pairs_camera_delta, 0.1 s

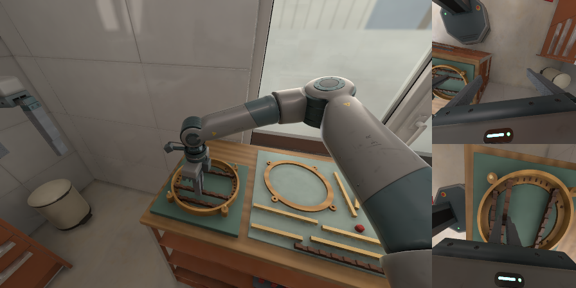R -64 174 599, -1 80 59, 27 -57 78, 11. L -452 16 385, 0 81 59, -100 4 -6, 128. Base. Camera 561, 0 -81 -59

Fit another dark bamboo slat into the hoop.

R: position x=+0 y=+7 z=+3 rotation rx=+0.1 ry=+0.0 rz=+0.0 grip=-11 | L: position x=+0 y=+0 z=+0 rotation rx=+0.1 ry=+0.0 rz=+0.0 | base forward=+0 left=+0 turn_left=+0.0
